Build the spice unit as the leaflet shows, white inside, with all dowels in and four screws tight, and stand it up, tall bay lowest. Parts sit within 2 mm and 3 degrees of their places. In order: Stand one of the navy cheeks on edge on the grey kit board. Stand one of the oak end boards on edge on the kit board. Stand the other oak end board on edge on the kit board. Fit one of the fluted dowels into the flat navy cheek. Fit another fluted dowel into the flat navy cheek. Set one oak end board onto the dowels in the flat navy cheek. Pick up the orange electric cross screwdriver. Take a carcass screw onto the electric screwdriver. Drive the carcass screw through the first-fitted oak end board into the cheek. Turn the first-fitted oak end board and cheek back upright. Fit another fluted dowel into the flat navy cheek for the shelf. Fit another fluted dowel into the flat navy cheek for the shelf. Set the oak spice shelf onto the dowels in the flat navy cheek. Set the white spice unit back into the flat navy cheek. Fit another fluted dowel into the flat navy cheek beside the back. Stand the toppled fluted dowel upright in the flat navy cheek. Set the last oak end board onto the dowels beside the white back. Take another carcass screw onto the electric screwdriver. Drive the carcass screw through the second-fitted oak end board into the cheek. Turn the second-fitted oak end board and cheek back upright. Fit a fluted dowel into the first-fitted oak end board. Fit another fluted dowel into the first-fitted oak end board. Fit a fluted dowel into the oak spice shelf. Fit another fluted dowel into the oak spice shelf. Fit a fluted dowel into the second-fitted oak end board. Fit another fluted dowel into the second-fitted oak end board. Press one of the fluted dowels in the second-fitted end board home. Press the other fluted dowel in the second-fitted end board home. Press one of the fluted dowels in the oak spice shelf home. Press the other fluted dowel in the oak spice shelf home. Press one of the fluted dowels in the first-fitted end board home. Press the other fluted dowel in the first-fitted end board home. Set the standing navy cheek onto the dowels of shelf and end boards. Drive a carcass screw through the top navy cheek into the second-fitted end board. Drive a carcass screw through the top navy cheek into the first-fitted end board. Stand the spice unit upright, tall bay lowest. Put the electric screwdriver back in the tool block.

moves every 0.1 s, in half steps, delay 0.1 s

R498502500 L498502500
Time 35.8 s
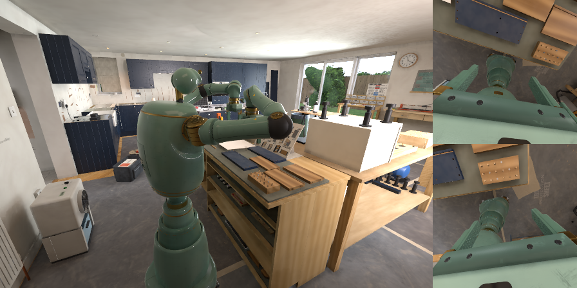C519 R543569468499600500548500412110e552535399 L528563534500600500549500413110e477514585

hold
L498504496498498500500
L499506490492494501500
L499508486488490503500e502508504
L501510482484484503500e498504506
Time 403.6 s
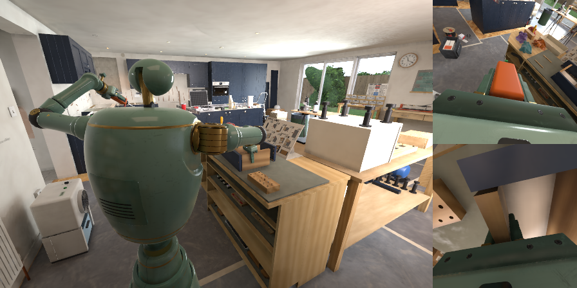C519 R561629532516599506465500593018e548560458 L345524553524551583596500472042e304537454

R498504504
R498502504502492496500
hold
hold
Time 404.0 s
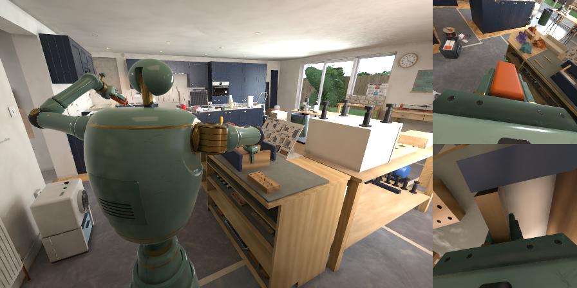C519 R561630532513599505464500593018e546561459 L345524553524551583596500472042e304537454

hold
hold
hold
L499520512501502508500
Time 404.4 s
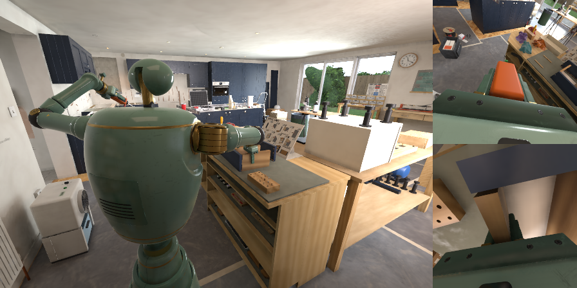C519 R561630532514599505464500593018e546561459 L345524553524551583596500472042e304537454

L500542530503502520500
L504570556507504537500
L509594575508508551500
L520612582510514561500
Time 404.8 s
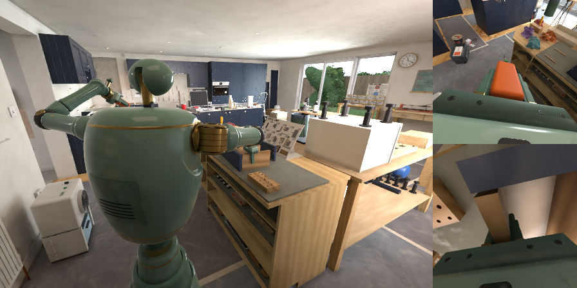C519 R561630532514599505464500593018e546561459 L346535562516552584593521469042e305539459

L533616579513518567500
L549620572515524571500
L564618563515528573500
L577610548517532573500
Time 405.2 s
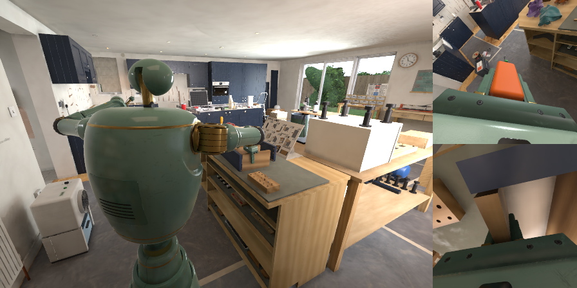C519 R561630532515599505464500593018e546560459 L355560579503549587565565461042e311550473

L594606535519538574500e545560547
L607600520521540574500e547560541
L618594506523544572500e548560535
L627586493523546566500e546558527
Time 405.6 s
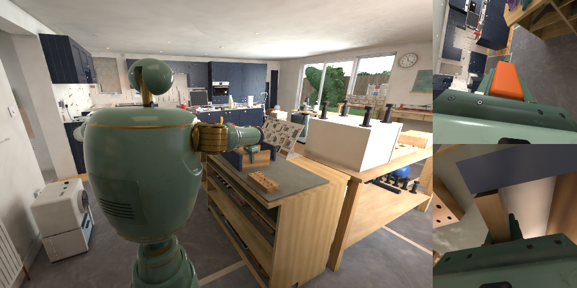C519 R561630532515599505464500593018e546560459 L376583586504538592508592462042e321564483

L630578481526546560500e548554523
L635574465528546556500e545550517
L636570454528546554500
L634562441529546550500
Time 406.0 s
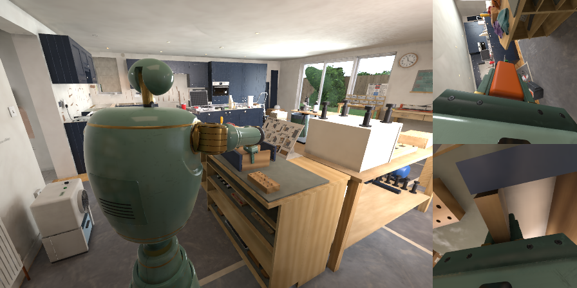C519 R561630532515599505464500593018e546560459 L404599582522525594457589486042e331576489

L629554431531546544500
L630552419533548540500
L625548413533546536500
L619544404534544534500e540526507
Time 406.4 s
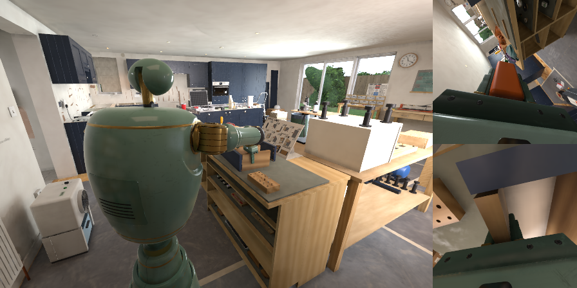C519 R561630532515599505464500593018e546560459 L432611566547515587432569525042e341585490

L616540394536546533500e539522509
L610536386536546529500e540524505
L603534379536544525500e540524501
L595528374539544521500e540522501
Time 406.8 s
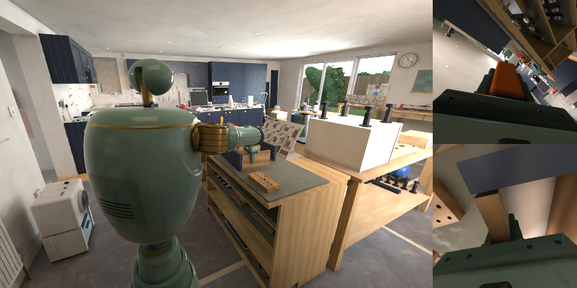C519 R561630532515599505464500593018e546560459 L457619543571508570433541562042e350591491

L590526366539544517500e542520501
L582524367539542513500e544518503
L575520375537538511500
L567514410528530508500
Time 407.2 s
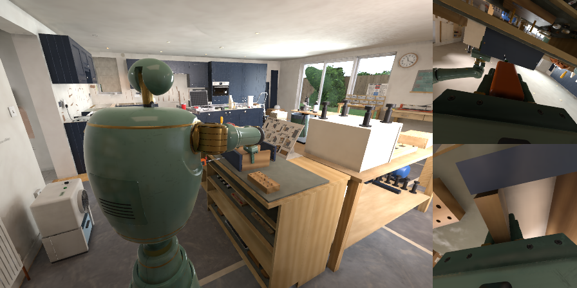C519 R561630532515599505464500593018e546560459 L476625515589501546454511588042e359596491

L560508446518520505500
L546504477510510503500
L528502496
L512500503
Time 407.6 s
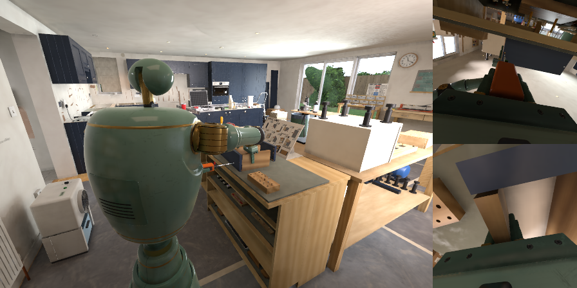C519 R561630532515599505464500593018e546560459 L487626505594500535465499594042e369598492

hold
hold
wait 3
L496502500
hold
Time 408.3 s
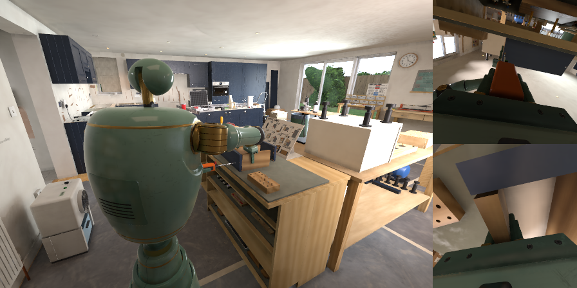C519 R561630532515599506464500593018e546560459 L488626506594500535465500594042e370599492

hold
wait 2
L502502500
L506502502
L510500503
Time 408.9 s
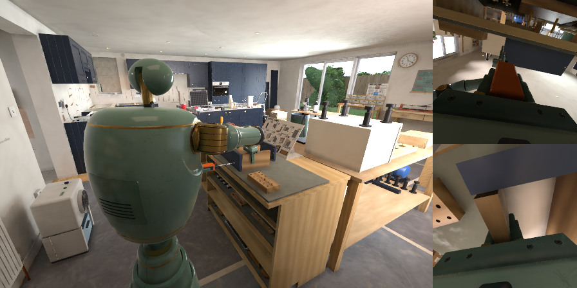C519 R561630532515599506464500593018e546560459 L488626506594500535465500594042e370599492

L512500503
L512502503
L512502503
L510500503
